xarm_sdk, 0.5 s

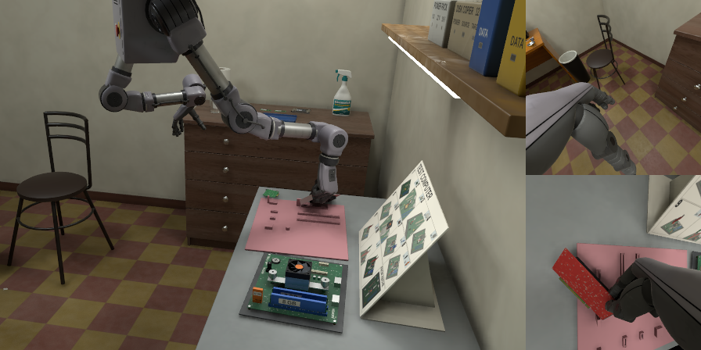R 496 -246 58, -36 55 -76, 21 -74 -63, 0, tips 15 40 123, 21 51 126, 5 50 123, -12 43 56, -28 40 52. L 219 359 139, 39 3 -92, 69 -67 27, 96, tips 15 12 123, 26 -105 124, 5 -106 125, -16 -106 122, -40 -102 103. Base. Camera -223 -1499 713, 36 85 -38, 93 -37 4
right.set_servo_cartesian([495.9, -246.2, 58.0, -140.2, 8.5, 23.1])
right.set_gripper_position(0)
right.move_thumb(15.0, 40.1, 123.5)
right.move_index(20.8, 51.4, 125.8)
right.move_middle(5.0, 50.0, 123.4)
right.move_ring(-11.8, 42.9, 56.1)
right.move_little(-27.7, 40.2, 51.6)
left.set_servo_cartesian([218.6, 359.0, 139.1, 163.7, -16.0, 50.6])
left.set_gripper_position(850)
left.move_thumb(15.0, 12.0, 123.1)
left.move_index(25.9, -105.4, 124.4)
left.move_middle(5.0, -106.2, 125.3)
left.move_ring(-16.1, -106.4, 121.7)
left.move_little(-39.7, -102.0, 103.2)
base.move(0.0, 0.0, 0.0)

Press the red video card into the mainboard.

right.set_servo_cartesian([496.8, -247.4, 73.2, -141.2, 8.2, 22.9])
right.move_thumb(19.1, 69.2, 108.6)
right.move_index(18.8, 31.8, 116.7)
right.move_middle(5.0, 39.7, 117.6)
right.move_ring(-11.6, 42.7, 56.2)
right.move_little(-27.4, 39.8, 51.0)
left.set_servo_cartesian([218.7, 359.1, 139.1, 163.7, -16.0, 50.6])
